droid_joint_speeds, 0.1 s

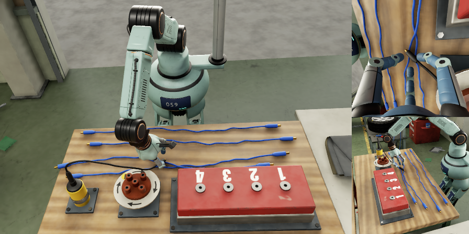R joints 10 40 86 11 68 19, 468 -45 70, -31 22 -92, 75 -54 -38, 33, tips 0 -24 147, 21 12 147, -21 12 147. Torso joints 285. Base. Camera 1177 102 960, -72 -7 -69, -3 100 -7

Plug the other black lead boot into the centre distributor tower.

[-0.07, 0.01, 0.03, -0.18, 0.00, -0.32, 0.77, 0.000, 0.000, 0.000, 0.000, 0.000, 0.000, 0.000, 0.000, 0.000, 0.000, 0.000, 0.000, 0.00]
